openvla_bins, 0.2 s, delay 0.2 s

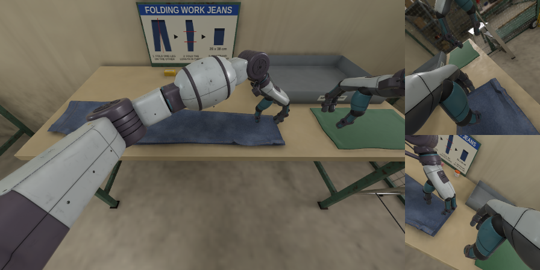R 441 -67 514, 0 65 76, 1 -76 65, 56, tips 21 20 153, 30 96 155, 6 97 155. L 277 -67 652, 0 66 75, -100 1 0, 59, tips 21 -18 153, 30 -97 155, 6 -98 154. Base. Head 0 49. Camera 1312, 0 -66 -75

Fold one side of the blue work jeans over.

128 128 128 128 128 128 121 128 128 128 128 128 128 128 128 128 128 128 128 128 128 128 127 128 128 128 128 128 128 128 128 128 128 128 128 128 128
